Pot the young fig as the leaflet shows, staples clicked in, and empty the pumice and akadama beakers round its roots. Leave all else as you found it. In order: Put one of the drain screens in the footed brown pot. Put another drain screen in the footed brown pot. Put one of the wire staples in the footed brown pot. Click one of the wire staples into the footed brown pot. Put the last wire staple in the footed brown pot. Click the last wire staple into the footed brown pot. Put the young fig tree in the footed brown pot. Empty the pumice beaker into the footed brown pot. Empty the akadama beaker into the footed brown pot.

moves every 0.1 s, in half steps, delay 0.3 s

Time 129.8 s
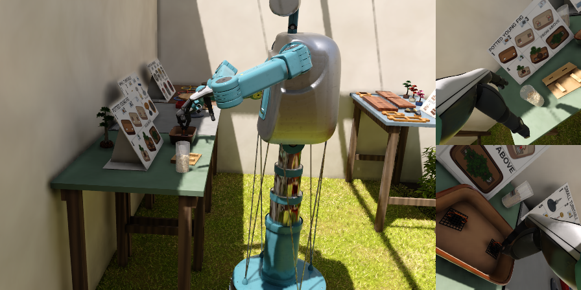C518 R461654812505597522403500522000t515539624i516552626m507544569e553598812 L483608685500600500600500494096t515512623i521394624m504394625e509567610

R499502498
R499502498497500499500
R501504506481500503500t502504499i501495499
R503506516466500503500
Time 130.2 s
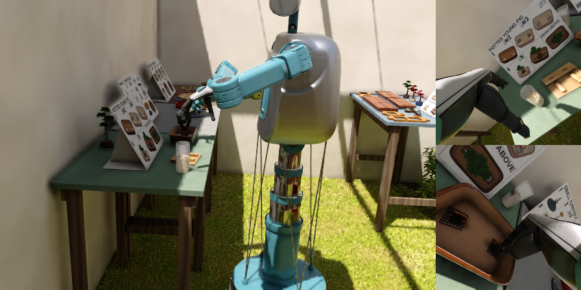C518 R461655812504597522403499522000t515539624i516552626m507544569e554599812 L484608685500600500600500494096t515512623i521394624m504394625e509567610

R504504518468500502500
R501504511479500503500
R500502504490500503500
hold
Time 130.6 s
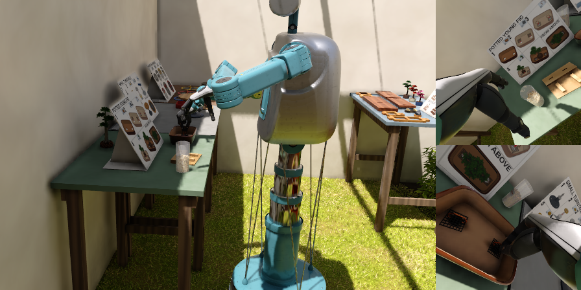C518 R462656813503600509403501522000t516539624i517551626m507544569e555597814 L483608685500600500600500494096t515512623i521394624m504394625e509567610

hold
hold
R500504500
R500506500
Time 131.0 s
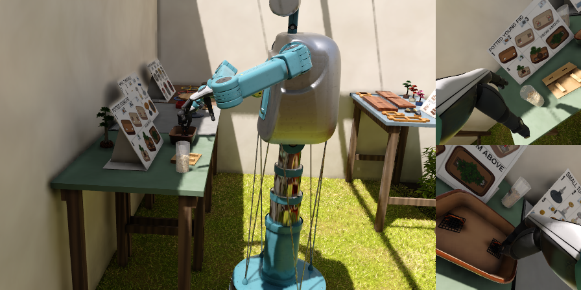C518 R462657814502600499402502522000t516538625i517551625m507544569e556596816 L484608685500600500600500494096t515512623i521394624m504394625e509567610

hold
hold
hold
hold
hold
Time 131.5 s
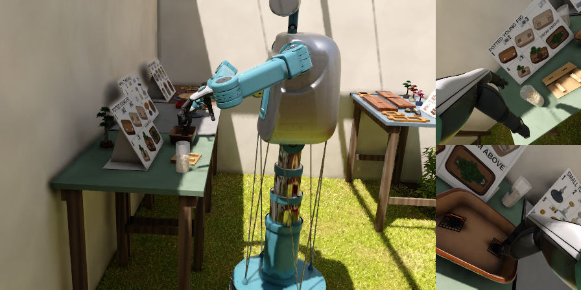C518 R462657814502600499402502522000t516538625i517551625m507544569e556597816 L483608685500600500600500494096t515512623i521394624m504394625e509567610

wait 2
R500502500
R500504500t500504499i500498500
R500504500t500501500i500499500
Rt500499500i500501500
Rt500498500
Rt500498500i500501501
Rt501497500i500502501
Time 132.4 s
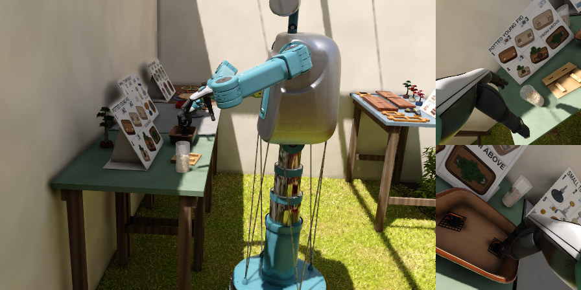C518 R462658814502600499402502522000t516538625i517552626m507544569e556597816 L483608685500600500600500494096t515512623i521394624m504394625e509567610

Rt500495500i499506500m500500501
Ri499508500m500500503
Rt499498500m500500504
Rt499501500i499504500m500500502
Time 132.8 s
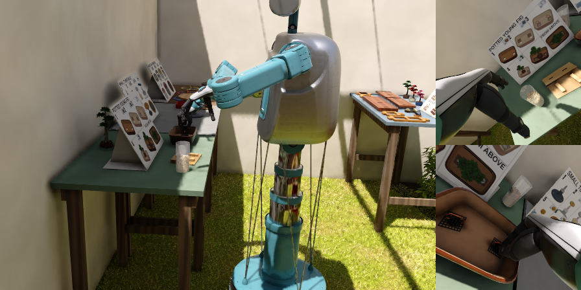C518 R462658814502600499402502522000t516535625i517554626m507544569e556597816 L483608685500600500600500494096t515512623i521394624m504394625e509567610

Rt499501500m500500502
Ri500500499
Rm500500502
hold
hold
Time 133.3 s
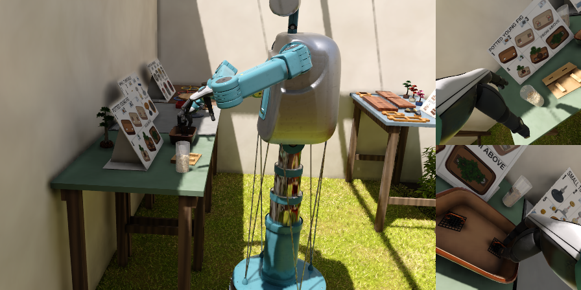C518 R462658814502600499402502522004t515533625i516560625m507544573e556597816 L483608685500600500600500494096t515512623i521394624m504394625e509567610

R500494500500494500500
R499486498501488502500
R499482498500484504500
R502484499499488503500
R501490497500504500500
R501498497500522500500
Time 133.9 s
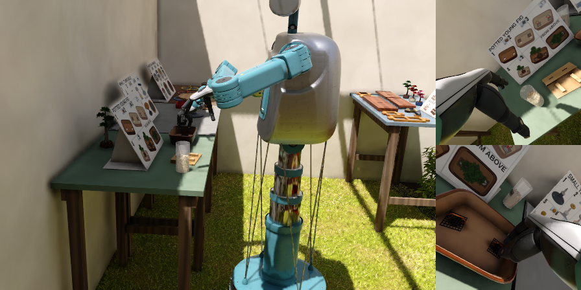C518 R462656814501600500402501518004t515533625i516561625m507544574e556596817 L483608685500600500600500494096t515512623i521394624m504394625e509567610

R500502496500532500500
R500502496500530500500
R499500498501520502500
hold
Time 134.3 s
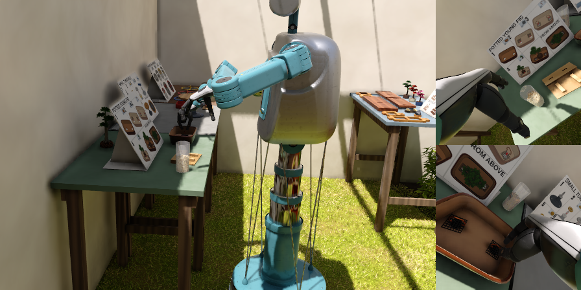C518 R462654813500600500402500520004t515533625i516561625m507544574e557596817 L483608685500600500600500494096t515512623i521394624m504394625e509567610

R500500500
hold
Rt500504500i500498501
Rt500506500i500496501
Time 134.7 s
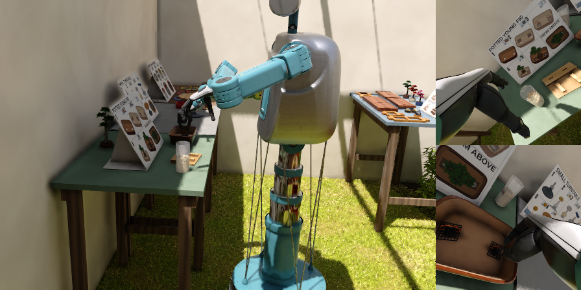C518 R462654813499600500406499535004t515533625i516561625m507544574e557599814 L483608685500600500600500494096t515512623i521394624m504394625e509567610

Rt500506500i500495500
Rt500506500i501493500
Rt500506499i501493499
Rt501510497i502489497m500499499
Rt502522491i504477490m500500497
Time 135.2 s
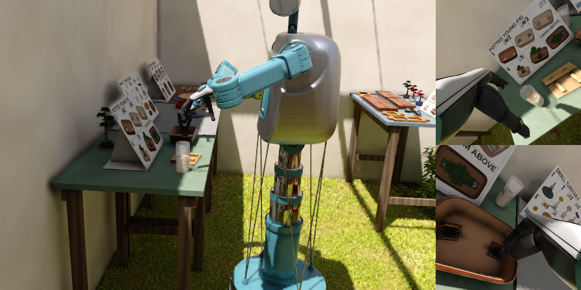C518 R462654813499600500406499535000t515537625i516558626m507544574e557599814 L483608685500600500600500494096t515512623i521394624m504394625e509567610

Rt502518493i503483493
Rt501507498i501496499m500500497
Rt501510497i501492497m500500497
R500504500499502498500t501504499i501497499m500500497
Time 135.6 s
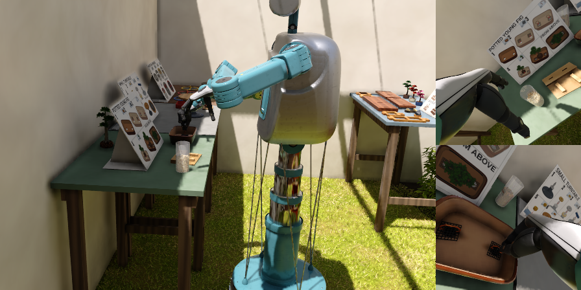C518 R462654813499600500406499535000t515541625i517550625m507544573e557599814 L483608685500600500600500494096t515512623i521394624m504394625e509567610

R498510501499508498500m500500497
R498516501500510500500t501503498
R500518500
R502518499
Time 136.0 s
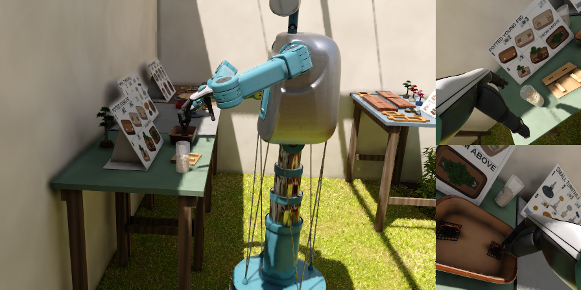C518 R462655813500600500407500536000t515542625i517552626m507544569e557599814 L484608685500600500600500494096t515512623i521394624m504394625e509567610

R501518502t501511496i502489495m500500501
Rt501507499i501494498m500500502
R500514500t502509498i500495498
Rm500500502
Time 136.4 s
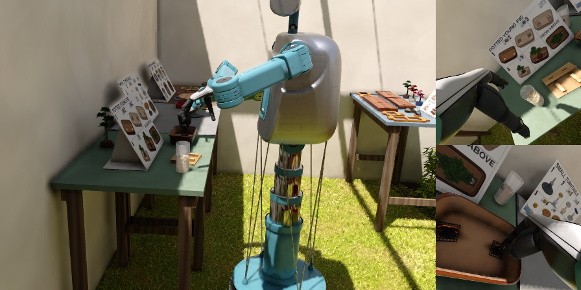C518 R461657813499600500408499539000t514542623i518551626m507544567e556600812 L484608685500600500600500494096t515512623i521394624m504394625e509567610

Rt503510497
R501514502i500495498
hold
hold
R501516502t503511498
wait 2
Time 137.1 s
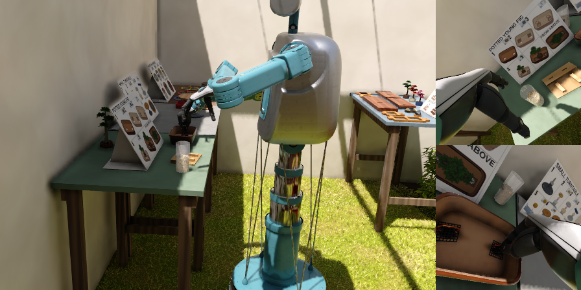C518 R461657813499600500408499539000t514541624i517550625m507544570e556600812 L484608685500600500600500494096t515512623i521394624m504394625e509567610

R501518502
hold
Rt504514496i501492498
Rt503512496i501491497
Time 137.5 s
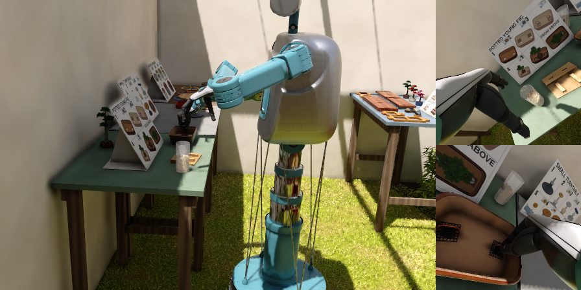C518 R461658813499600500408499539000t513540626i517551625m507544570e556600812 L484608685500600500600500494096t515512623i521394624m504394625e509567610

Ri502489497
Rt502512495i502487495
Rt502514495m500500499
R500496500t503516494i502487495
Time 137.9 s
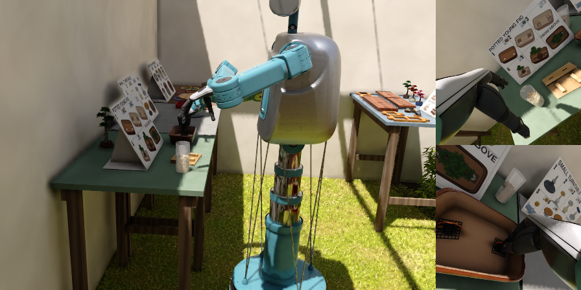C518 R462660813500600500408500539000t515544625i517551626m507544570e556601811 L484608685500600500600500494096t515512623i521394624m504394625e509567610

Rt504519493
Rt504520492i502487495m500500499
Rt504521492i500487494
Rt504522492i500485494
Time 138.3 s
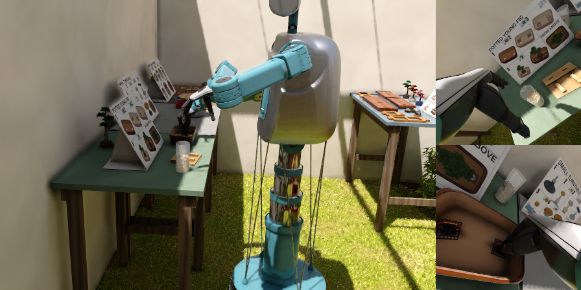C518 R461659813500600500408500539000t514541625i518549625m507544569e556601811 L483608685500600500600500494096t515512623i521394624m504394625e509567610

Rt504521491i500484492m500500499
Ri501481491
Rt502511496i501489496
Rt501501500i502499500m500500501
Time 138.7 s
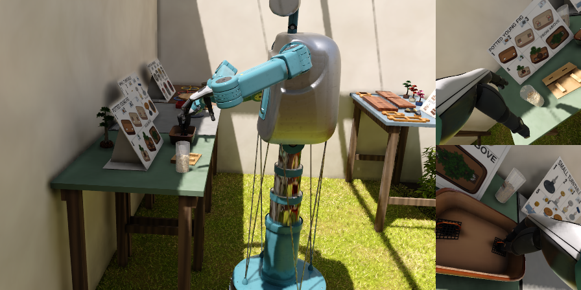C518 R461659813499600500408500539000t515545624i519550625m507544568e556601811 L483608685500600500600500494096t515512623i521394624m504394625e509567610

Rt501499500i502501500
Rt501499500i502501500
Rt501499500i501501500
R499498498t501500499i501504500
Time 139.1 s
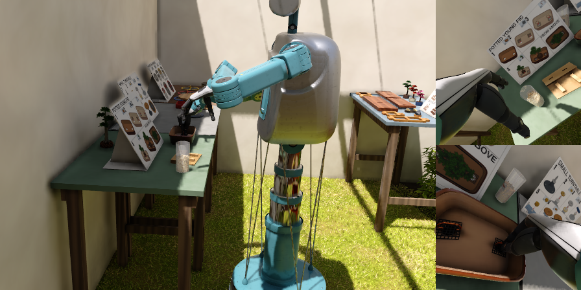C518 R461659813499600500408500539000t514543625i518552626m507544568e556601811 L483608685500600500600500494096t515512623i521394624m504394625e509567610

Rt501494499i499513501m500500502
Rt501492498i498517500m500500503
Rt501492498i497510498m500500504
Rt500496500i497502499
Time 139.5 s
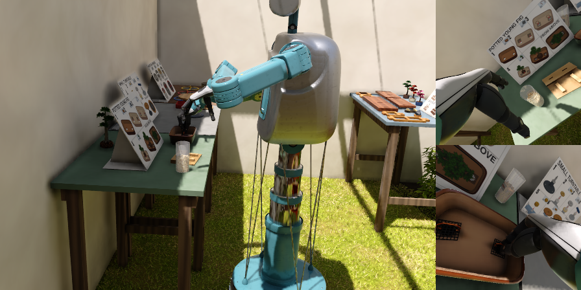C518 R461659813499600500408499539000t514539625i519551626m507544569e556600811 L483608685500600500600500494096t515512623i521394624m504394625e509567610

Rt500499501i498497500m500500502
Rt500501501
Ri500498500
Rm499500501
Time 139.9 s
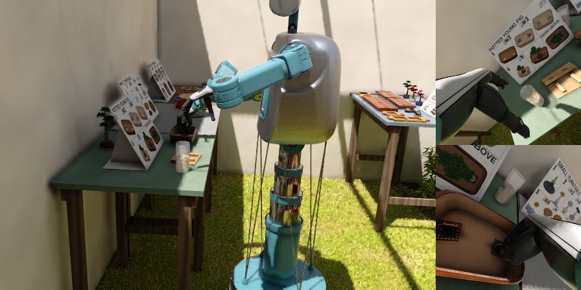C518 R461659813499600500408499539006t515532624i516563625m507544573e556600811 L483608685500600500600500494096t515512623i521394624m504394625e509567610

R500500500500492500500e500492513
R502496499500478500500
R502494499500466500500
R502494499500460500500
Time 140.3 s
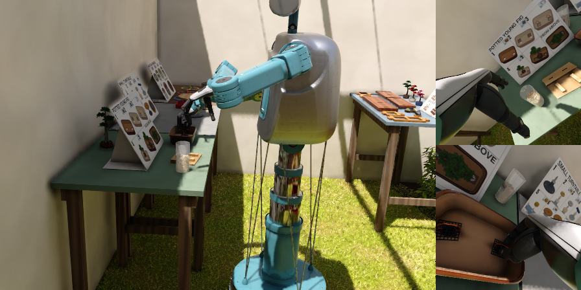C518 R461659813499600500408500538004t515533624i516561626m506544574e556600811 L483608685500600500600500494096t515512623i521394624m504394625e509567610

R501496502500468500500
R499498503500484500500
hold
hold
